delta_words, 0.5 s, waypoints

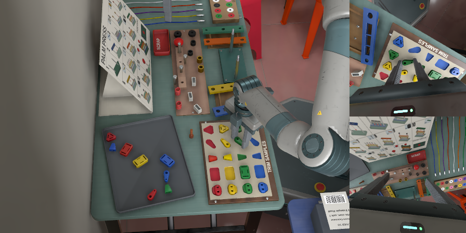R -16 1052 1276, 0 100 0, 32 0 95, 128. L 196 1281 867, 0 100 0, 63 0 -77, 39. Camera 2029, -1 80 60, 100 2 0

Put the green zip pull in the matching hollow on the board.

R right 0 tipaway 0 L down 2 tipaway 0 open 15
